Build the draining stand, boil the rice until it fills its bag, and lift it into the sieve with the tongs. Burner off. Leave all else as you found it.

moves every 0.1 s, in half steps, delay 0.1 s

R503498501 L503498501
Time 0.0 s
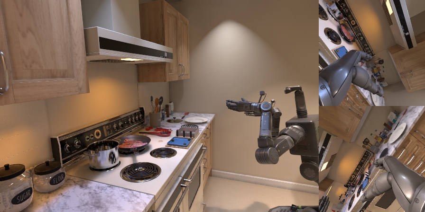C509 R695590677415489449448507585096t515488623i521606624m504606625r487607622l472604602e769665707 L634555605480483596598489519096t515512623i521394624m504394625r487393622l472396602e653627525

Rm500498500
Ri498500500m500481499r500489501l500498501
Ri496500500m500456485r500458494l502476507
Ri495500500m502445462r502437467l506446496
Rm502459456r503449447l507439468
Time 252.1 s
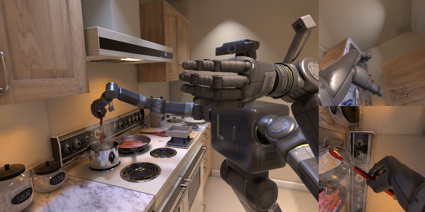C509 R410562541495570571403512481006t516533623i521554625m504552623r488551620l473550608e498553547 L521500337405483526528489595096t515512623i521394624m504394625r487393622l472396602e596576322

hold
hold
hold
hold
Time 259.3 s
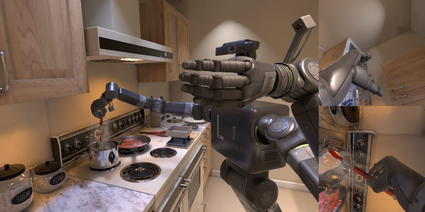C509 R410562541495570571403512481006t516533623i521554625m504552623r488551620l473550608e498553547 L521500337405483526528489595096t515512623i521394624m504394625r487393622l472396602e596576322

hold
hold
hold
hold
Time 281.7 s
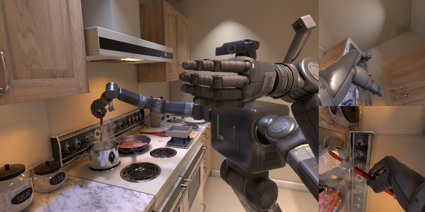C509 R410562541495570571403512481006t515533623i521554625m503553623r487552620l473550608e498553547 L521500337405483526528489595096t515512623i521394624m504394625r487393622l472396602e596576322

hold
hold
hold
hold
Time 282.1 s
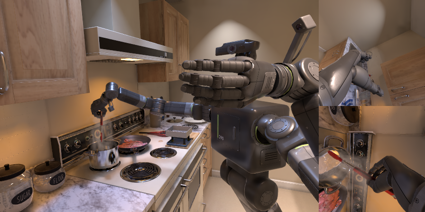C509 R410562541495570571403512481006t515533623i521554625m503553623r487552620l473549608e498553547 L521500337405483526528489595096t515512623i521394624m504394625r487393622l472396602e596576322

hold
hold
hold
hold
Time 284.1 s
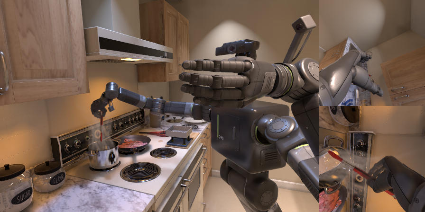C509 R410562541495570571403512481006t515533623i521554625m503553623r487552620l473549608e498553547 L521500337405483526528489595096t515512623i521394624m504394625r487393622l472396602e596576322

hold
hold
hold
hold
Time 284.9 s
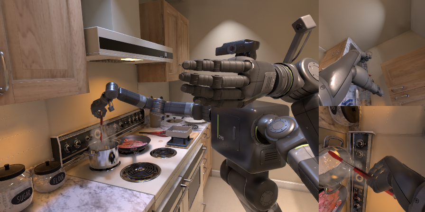C509 R410562541495570571403512481006t515533623i521554625m503553623r487552620l472549608e498553547 L521500337405483526528489595096t515512623i521394624m504394625r487393622l472396602e596576322

hold
Rl500500499
hold
hold
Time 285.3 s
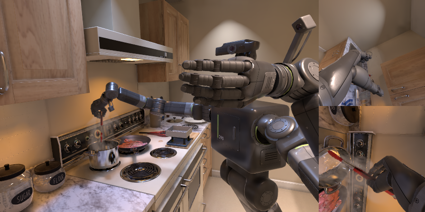C509 R410562541495570571403512481006t515533623i521554625m503553623r487552620l472549608e498553547 L521500337405483526528489595096t515512623i521394624m504394625r487393622l472396602e596576322

Ri498476487l501498500
hold
hold
hold
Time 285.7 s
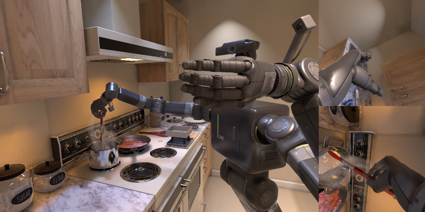C509 R410562541495570571403512481006t515533623i521554625m503553623r487552620l472549608e498553547 L521500337405483526528489595096t515512623i521394624m504394625r487393622l472396602e596576322

hold
hold
hold
hold
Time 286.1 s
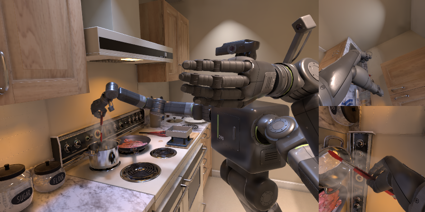C509 R410562541495570571403512481006t515533623i521554625m503553623r487552620l472549608e498553547 L521500337405483526528489595096t515512623i521394624m504394625r487393622l472396602e596576322

hold
hold
hold
hold
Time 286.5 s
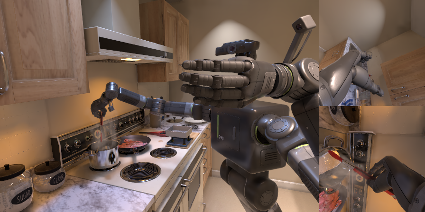C509 R410562541495570571403512481006t515533623i521554625m503553623r487552620l472549608e498553547 L521500337405483526528489595096t515512623i521394624m504394625r487393622l472396602e596576322

hold
hold
hold
hold
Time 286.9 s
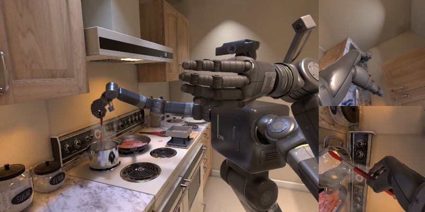C509 R410562541495570571403512481006t515533623i521554625m503553623r487552620l472549608e498553547 L521500337405483526528489595096t515512623i521394624m504394625r487393622l472396602e596576322

hold
hold
hold
hold
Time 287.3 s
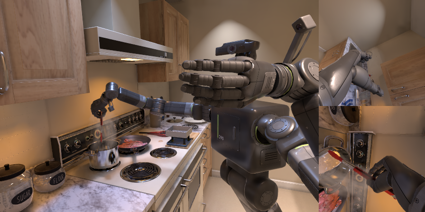C509 R410562541495570571403512481006t515533623i521554625m503553623r487552620l472549608e498553547 L521500337405483526528489595096t515512623i521394624m504394625r487393622l472396602e596576322

hold
hold
hold
hold
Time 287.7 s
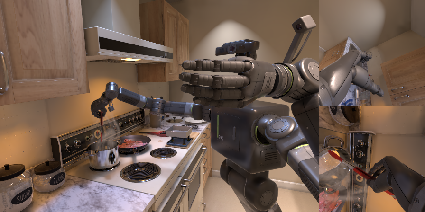C509 R410562541495570571403512481006t515533623i521554625m503553623r487552620l472549608e498553547 L521500337405483526528489595096t515512623i521394624m504394625r487393622l472396602e596576322

hold
hold
hold
Rl502499499
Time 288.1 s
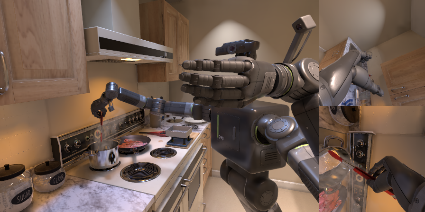C509 R410562541495570571403512481006t515533623i521554625m503553623r487552620l472549608e498553547 L521500337405483526528489595096t515512623i521394624m504394625r487393622l472396602e596576322

hold
hold
Rl502497499
hold
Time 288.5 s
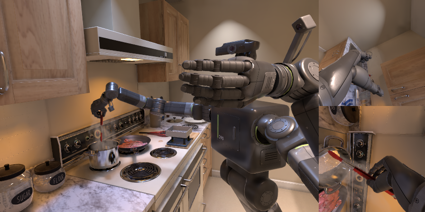C509 R410562541495570571403512481006t515533623i521554625m503553623r487552620l473549608e498553547 L521500337405483526528489595096t515512623i521394624m504394625r487393622l472396602e596576322

hold
hold
hold
Ri498475487l501499499
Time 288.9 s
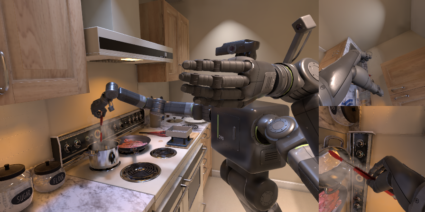C509 R410562541495570571403512481006t515533623i521554625m503553623r487552620l473549608e498553547 L521500337405483526528489595096t515512623i521394624m504394625r487393622l472396602e596576322

hold
hold
hold
hold
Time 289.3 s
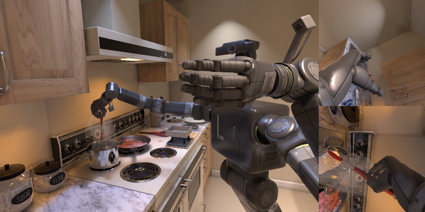C509 R410562541495570571403512481006t515533623i521554625m503553623r487552620l473549608e498553547 L521500337405483526528489595096t515512623i521394624m504394625r487393622l472396602e596576322

hold
hold
hold
hold
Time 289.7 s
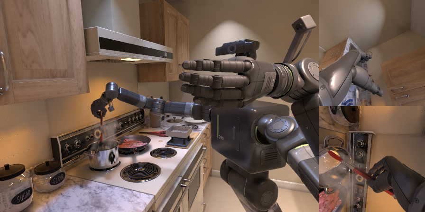C509 R410562541495570571403512481006t515533623i521554625m503553623r487552620l473549608e498553547 L521500337405483526528489595096t515512623i521394624m504394625r487393622l472396602e596576322

hold
hold
hold
hold
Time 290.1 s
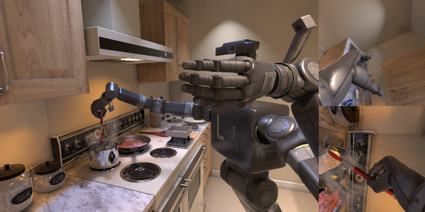C509 R410562541495570571403512481006t515533623i521554625m503553623r487552620l473549608e498553547 L521500337405483526528489595096t515512623i521394624m504394625r487393622l472396602e596576322

hold
hold
hold
hold
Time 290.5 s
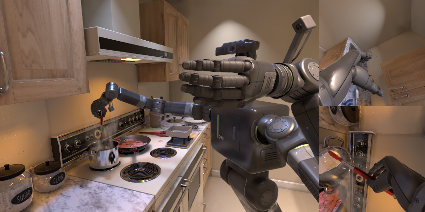C509 R410562541495570571403512481006t515533623i521554625m503553623r487552620l473549608e498553547 L521500337405483526528489595096t515512623i521394624m504394625r487393622l472396602e596576322

hold
hold
hold
hold
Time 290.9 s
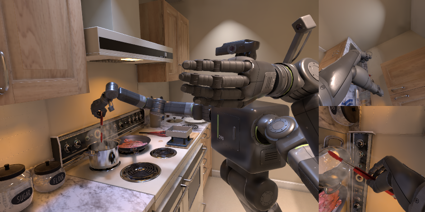C509 R410562541495570571403512481006t515533623i521554625m503553623r487552620l473549608e498553547 L521500337405483526528489595096t515512623i521394624m504394625r487393622l472396602e596576322

hold
hold
hold
hold
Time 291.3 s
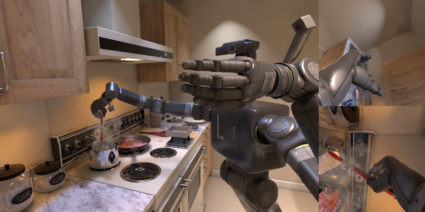C509 R410562541495570571403512481006t515533623i521554625m503553623r487552620l473549608e498553547 L521500337405483526528489595096t515512623i521394624m504394625r487393622l472396602e596576322

hold
hold
Ri498476487l500497499
hold
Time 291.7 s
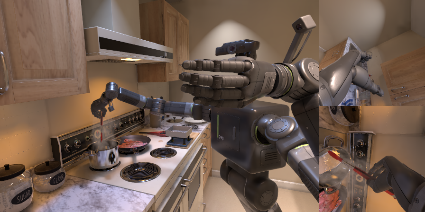C509 R410562541495570571403512481006t515533623i521554625m503553623r487552620l473549608e498553547 L521500337405483526528489595096t515512623i521394624m504394625r487393622l472396602e596576322

hold
Ri498475487l501500500
hold
hold
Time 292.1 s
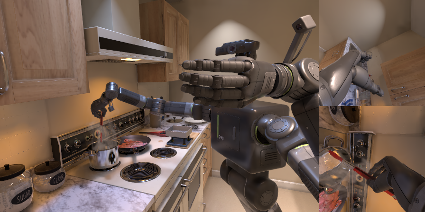C509 R410562541495570571403512481006t515533623i521554625m503553623r487552620l472549608e498553547 L521500337405483526528489595096t515512623i521394624m504394625r487393622l472396602e596576322

hold
hold
hold
hold
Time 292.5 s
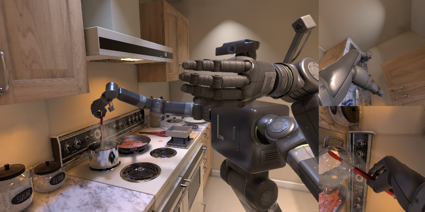C509 R410562541495570571403512481006t515533623i521554625m503553623r487552620l472549608e498553547 L521500337405483526528489595096t515512623i521394624m504394625r487393622l472396602e596576322

hold
hold
hold
hold
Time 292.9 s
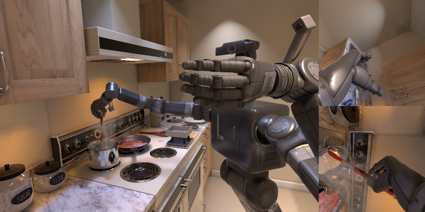C509 R410562541495570571403512481006t515533623i521554625m503553623r487552620l472549608e498553547 L521500337405483526528489595096t515512623i521394624m504394625r487393622l472396602e596576322

hold
hold
Ri498476487l501498499
hold
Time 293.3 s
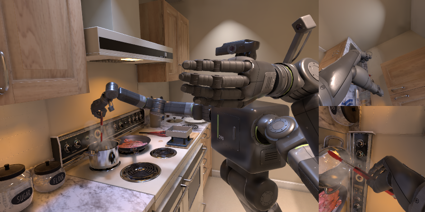C509 R410562541495570571403512481006t515533623i521554625m503553623r487552620l472549608e498553547 L521500337405483526528489595096t515512623i521394624m504394625r487393622l472396602e596576322

hold
hold
hold
hold
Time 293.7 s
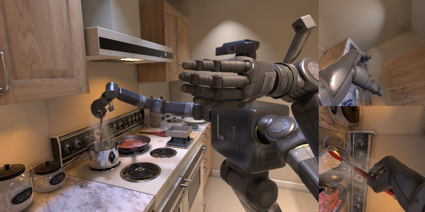C509 R410562541495570571403512481006t515533623i521554625m503553623r487552620l472549608e498553547 L521500337405483526528489595096t515512623i521394624m504394625r487393622l472396602e596576322

hold
hold
hold
hold
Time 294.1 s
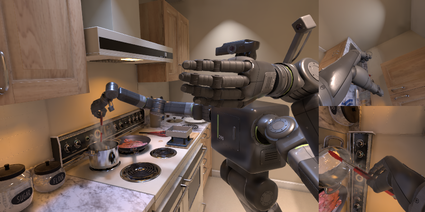C509 R410562541495570571403512481006t515533623i521554625m503553623r487552620l472549608e498553547 L521500337405483526528489595096t515512623i521394624m504394625r487393622l472396602e596576322

hold
hold
hold
hold
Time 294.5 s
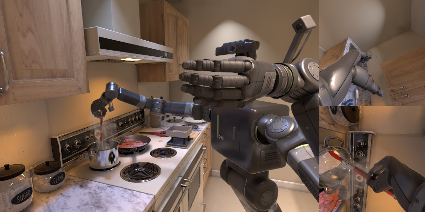C509 R410562541495570571403512481006t515533623i521554625m503553623r487552620l472549608e498553547 L521500337405483526528489595096t515512623i521394624m504394625r487393622l472396602e596576322

hold
hold
hold
hold
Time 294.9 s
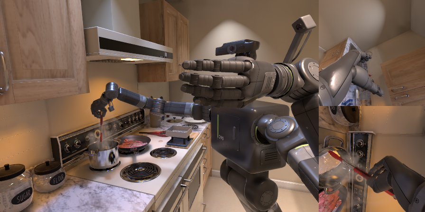C509 R410562541495570571403512481006t515533623i521554625m503553623r487552620l472549608e498553547 L521500337405483526528489595096t515512623i521394624m504394625r487393622l472396602e596576322

hold
hold
hold
hold
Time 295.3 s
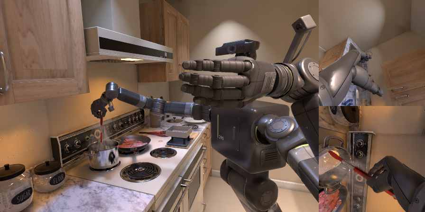C509 R410562541495570571403512481006t515533623i521554625m503553623r487552620l472549608e498553547 L521500337405483526528489595096t515512623i521394624m504394625r487393622l472396602e596576322

hold
hold
hold
hold
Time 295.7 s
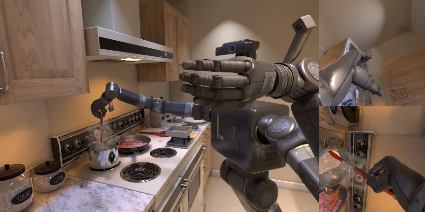C509 R410562541495570571403512481006t515533623i521554625m503553623r487552620l472549608e498553547 L521500337405483526528489595096t515512623i521394624m504394625r487393622l472396602e596576322

R499500503510498501500
R495502508520498502500
R490506511529498501500
R489508513534496503500
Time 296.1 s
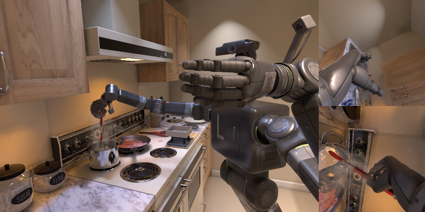C509 R409563542494564577403513481006t515533623i521554625m503553623r487552620l472549608e498554547 L521500337405483526528489595096t515512623i521394624m504394625r487393622l472396602e596576322

R488510514536496502500
R488514514536496502500
R481526511535496500500
R477540509531496497500
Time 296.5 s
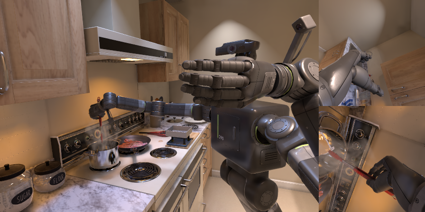C509 R405565545491542590403517482006t515533623i521554625m503553623r487552620l472549608e497556546 L521500337405483526528489595096t515512623i521394624m504394625r487393622l472396602e596576322

R473554505520498495500
R473562502509498492500
R473566498502500492500
R476562498500500493500
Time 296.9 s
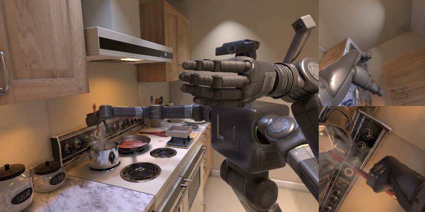C509 R399577546491530595404524483006t515533623i521554625m503553623r487552620l472549608e495560541 L521500337405483526528489595096t515512623i521394624m504394625r487393622l472396602e596576322

R480550498500500493500
R487534498
R495516499501498497500
hold
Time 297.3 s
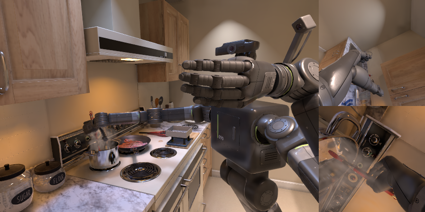C509 R395587546493530595405528484006t515533623i521554625m503553623r487552620l472549608e493564535 L521500337405483526528489595096t515512623i521394624m504394625r487393622l472396602e596576322

hold
hold
hold
hold
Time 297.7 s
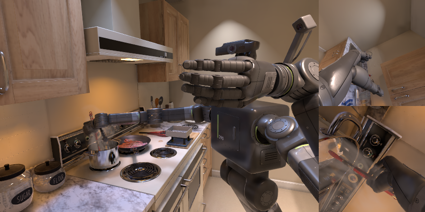C509 R395587546492530595406528483006t515533623i521554625m503553623r487552620l472549608e493564534 L522500337405483526528489595096t515512623i521394624m504394625r487393622l472396602e596576322

R503498501t500535484i499481491m502488494l500499499
Rt499512496i500493497m501496498r500499500l500499500
R503498501t500499500i500501500m499500500r500501500l500501500
Ri500502500m496501500r500502500l500501500
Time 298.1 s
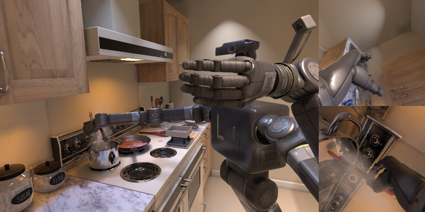C509 R395587546492530595406528483007t516531624i521555625m506553623r487552620l472549608e493564535 L521500337405483526528489595096t515512623i521394624m504394625r487393622l472396602e596576322

Rt499499500i500502500m498502500r500503500l500503500
Rt499501499i500501499m499502499r500503500l500503500
Rt499501498i500504499m500505499r500507500l500507500
Rt498503499i500504499m500506500r500508501l499509501
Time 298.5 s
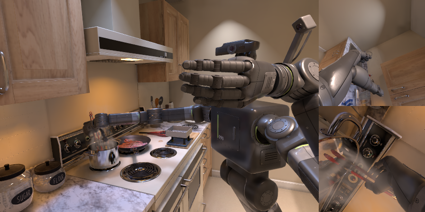C509 R395587546492530595406528483020t516524625i521560626m503558624r487556620l472552608e493564535 L521500337405483526528489595096t515512623i521394624m504394625r487393622l472396602e596576322

Rt498506499i500503499m501506501l500510501
Rt498506500i500499499r500502501l500508501
Rt500508499i500494499m501498500r500496500l501500501
Rt500507499
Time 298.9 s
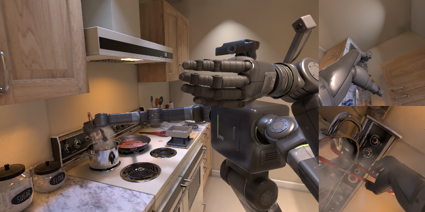C509 R395587546492530595406528483028t516524625i521567625m504566625r487563622l472563609e493564535 L521500337405483526528489595096t515512623i521394624m504394625r487393622l472396602e596576322

Rm500496499r501499500
Rr501499500
hold
hold
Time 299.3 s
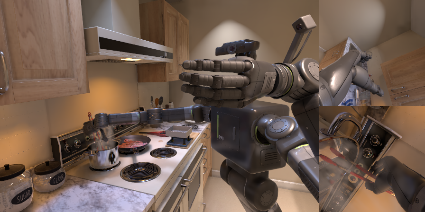C509 R395587546492530595406528483024t516525625i521565625m504563625r488561622l473560610e493564534 L521500337405483526528489595096t515512623i521394624m504394625r487393622l472396602e596576322

hold
hold
R502506503
R502514508
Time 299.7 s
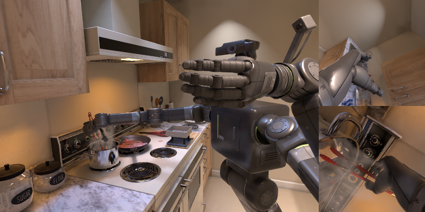C509 R395587546492530595406528483024t516525625i521564625m504563624r488560622l473560610e493564535 L521500337405483526528489595096t515512623i521394624m504394625r487393622l472396602e596576322

R502522511
R501524509
R501524509
R501518506
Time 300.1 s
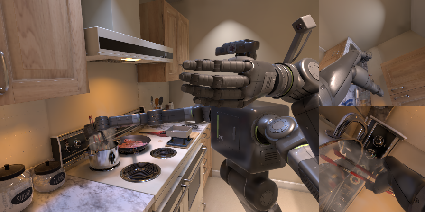C509 R395592547492530595406528483024t516525625i521564625m504563624r488560622l473560610e493566535 L521500337405483526528489595096t515512623i521394624m504394625r487393622l472396602e596576322

R502508503
R501502502t501505499i500497499
R503500501
hold
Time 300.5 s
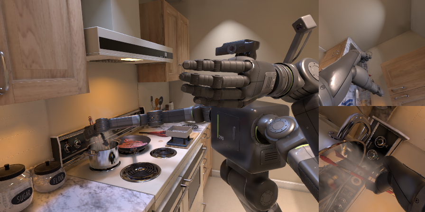C509 R395594548492530595406528483024t516525625i521564625m504563624r488560622l473560610e493567535 L522500337405483526528489595096t515512623i521394624m504394625r487393622l472396602e596576322

hold
Rt502517496i499491498m500495499r500497499
Rt504534487i499482494m500491496r500495498
Rt506547475i499474489m501486494r500492497
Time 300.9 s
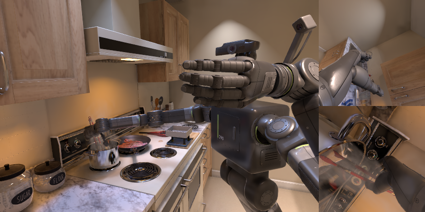C509 R395594548492530595406528483018t516529624i521562625m504561624r488560622l473560610e493567535 L521500337405483526528489595096t515512623i521394624m504394625r487393622l472396602e596576322

Rt507543475i499475488m501487493r501491496
Rt507543475i500474488m501485493l500495499
Rt507542476
hold
